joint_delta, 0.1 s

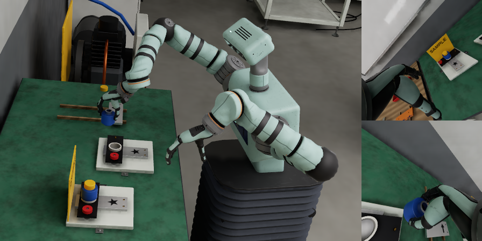R joints 125 48 -104 98 -131 102 -97, 575 -119 124, -1 -1 -100, 76 -64 0, 44, tips 12 12 105, 18 68 105, 4 68 105. L joints 106 115 -62 114 131 -95 57, 437 400 291, 0 0 -100, -100 0 0, 81, tips 13 10 103, 18 -89 104, 3 -90 105. Torso joints 172. Base. Camera 844 1564 1121, -27 -82 -50, -96 23 13

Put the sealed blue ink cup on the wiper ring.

R507426513469512522527485t500512499i500492499m500496499 L500500500500500501500500 B500500500
